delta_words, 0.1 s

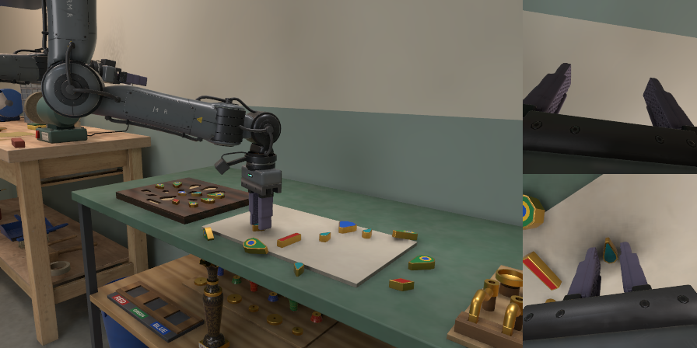R 0 295 851, 0 100 0, -50 0 86, 28. L -419 -16 1362, 69 17 71, -71 -4 70, 94. Base. Camera 323, 0 21 98, 100 -1 0

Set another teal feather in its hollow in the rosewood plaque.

R right 0 close 28 B500500500
